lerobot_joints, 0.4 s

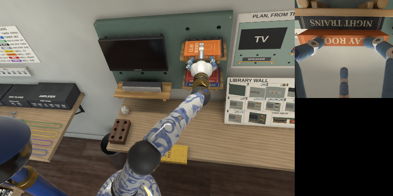R joints 104 23 75 100 -86 -29 -1, 598 -286 580, 100 2 -1, -1 87 49, 80, tips 0 -48 146, 42 24 146, -41 24 147. Torso joints 485. Base. Camera -195 -310 1186, 63 27 -73, 20 -96 -18
{"j1.pos": 103.9, "j2.pos": 22.9, "j3.pos": 74.5, "j4.pos": 99.5, "j5.pos": -85.6, "j6.pos": -29.1, "j7.pos": -1.4, "grip.pos": 56, "thumb_x.pos": 0.0, "thumb_y.pos": -48.4, "thumb_z.pos": 146.3, "index_x.pos": 41.6, "index_y.pos": 24.0, "index_z.pos": 146.5, "middle_x.pos": -40.9, "middle_y.pos": 24.1, "middle_z.pos": 147.1, "t1.pos": 485.3, "forward.pos": 0.0, "left.pos": 0.0, "turn_left.pos": 0.0}

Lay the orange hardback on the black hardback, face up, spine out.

{"j1.pos": 96.7, "j2.pos": 26.3, "j3.pos": 71.4, "j4.pos": 95.4, "j5.pos": -88.4, "j6.pos": -25.8, "j7.pos": -0.6, "grip.pos": 57, "thumb_x.pos": 0.0, "thumb_y.pos": -49.1, "thumb_z.pos": 146.6, "index_x.pos": 41.8, "index_y.pos": 24.1, "index_z.pos": 146.5, "middle_x.pos": -41.1, "middle_y.pos": 24.4, "middle_z.pos": 147.1, "t1.pos": 485.3, "forward.pos": 0.0, "left.pos": 0.0, "turn_left.pos": 0.0}
